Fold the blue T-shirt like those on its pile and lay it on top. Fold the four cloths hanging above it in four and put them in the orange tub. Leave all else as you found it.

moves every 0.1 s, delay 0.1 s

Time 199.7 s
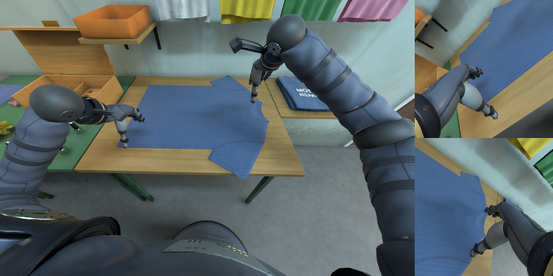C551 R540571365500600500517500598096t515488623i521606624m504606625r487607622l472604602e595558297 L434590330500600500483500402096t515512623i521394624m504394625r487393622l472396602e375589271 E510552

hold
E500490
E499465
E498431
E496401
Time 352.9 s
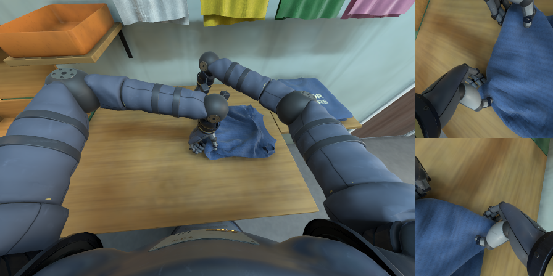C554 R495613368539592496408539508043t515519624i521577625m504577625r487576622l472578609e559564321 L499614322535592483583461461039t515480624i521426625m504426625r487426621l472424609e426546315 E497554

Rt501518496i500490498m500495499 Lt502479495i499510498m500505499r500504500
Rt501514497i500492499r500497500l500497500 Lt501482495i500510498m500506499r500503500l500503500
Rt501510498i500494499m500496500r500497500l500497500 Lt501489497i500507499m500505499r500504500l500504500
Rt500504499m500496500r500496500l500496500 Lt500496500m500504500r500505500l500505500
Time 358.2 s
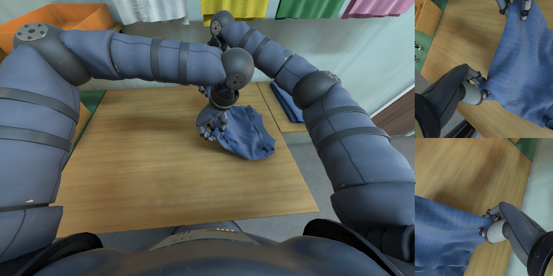C554 R504588371539592496408539508005t516541622i521561625m504562624r487558622l473558609e564551321 L508588320535592483583461461003t517459622i521440625m504441625r487445622l472444609e434527314 E497554

R500490500e501488500 L500489499e500488500
R500485500e501484500 L500485499e500484500
R500481499e500482500 L500482499e500482500
R500477500e500479500 L500477500e500479500
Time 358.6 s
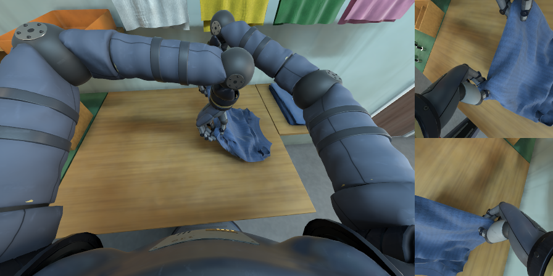C554 R504588371539592496408539508005t516541622i521561625m504562624r487558622l473558609e564550321 L508588320535592483583461461003t517459622i521440625m504441625r487445622l472444609e434527314 E497555

R500473500e499476500 L500473500e500476499
R499476500e499478500 L500476499e500478499
R499481499e500482500 L500481499e500482500
R500482500e500482500 L500482500e500482500
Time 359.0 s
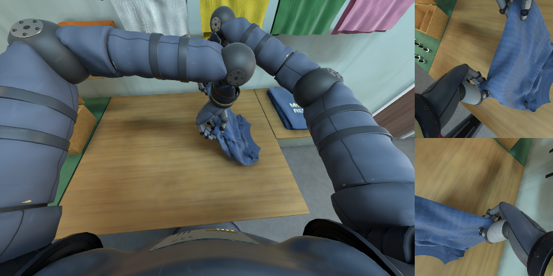C554 R504586371539592496408539508005t516541622i521561625m504562624r487558622l473558609e563549322 L508586320535592483583461461003t517459622i521440625m504441625r487445622l472444609e434526314 E497555

R500482500e500482500 L500482500e500482500
R500482500e500482500 L500482500e500482500
R500482500e500482500 L500482499e500482500
R500481500e500482500 L500482499e500482500
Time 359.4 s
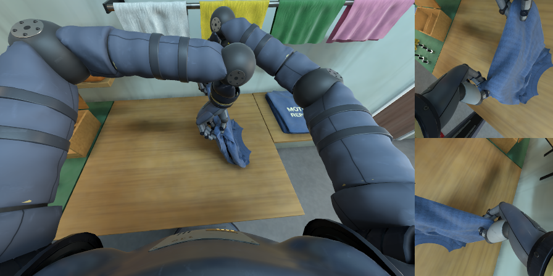C554 R504586371539592496408539508005t516541622i521561625m504562624r487558622l473558609e563550321 L508586320535592483583461461003t517459622i521440625m504441625r487445622l472444609e434527313 E497554

R500483500e500483500 L500483500e500483501
R500480500e500480500 L500479500e499480500
R500480500e500480500 L500480500e499480500
R500479499e500480500 L499480499e499480500
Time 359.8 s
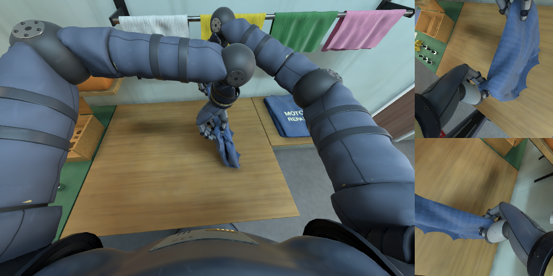C554 R504587371539592496408539508005t516541622i521561625m504562624r487558622l473558609e563551321 L508586320535592483583461461003t517459622i521440625m504441625r487445622l472444609e434527313 E497554

R500480499e500480500 L500480499e500480500
R500481500e500480500 L500480500e500480500
R500480500e500480500 L500480500e500480500
R500478500e500479500 L500479500e500480500
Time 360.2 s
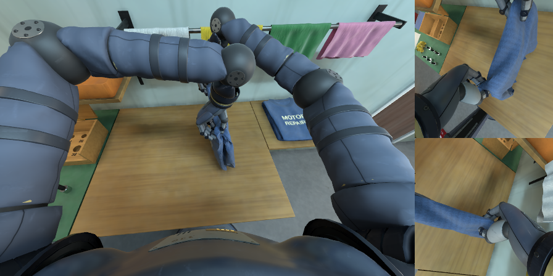C554 R504587371539592496408539508005t516541622i521561625m504562624r487558622l473558609e564550321 L508587320535592483583461461003t517459622i521440625m504441625r487445622l472444609e433526313 E497554

R500479500e500480500 L500480499e500480500
R500480500e500480500 L500480499e500480500
R499481500e500481500 L500480499e500480500
R499480500e500480500 L500480500e500480500
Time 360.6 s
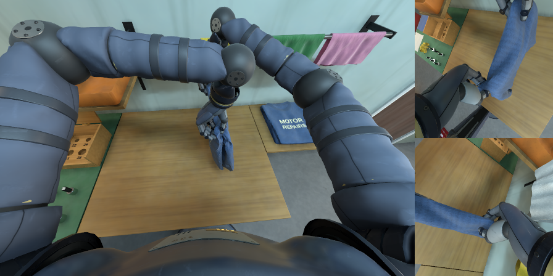C554 R504587371539592496408539508005t516541622i521561625m504562624r487558622l473558609e564551321 L508587320535592483583461461003t517459622i521440625m504441625r487445622l472444609e434527313 E497554

R500480500e500480500 L500480499e500480500
R500480500e501480500 L500480499e500481500
R500481500e500481500 L500481499e500481500
R500480500e500481500 L500481500e500481500
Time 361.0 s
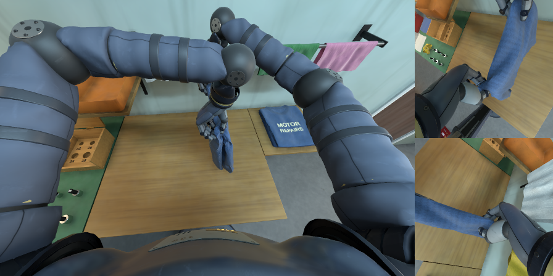C554 R504587371539592496408539508005t516541622i521561625m504562624r487558622l473558609e563550321 L508587320535592483583461461003t517459622i521440625m504441625r487445622l472444609e434527313 E497554

R500482499e500482500 L500482500e500482500
R500485499e501484500 L500486500e500484501
R500490500e501488500 L500491499e500488501
Re500494500 L500495499
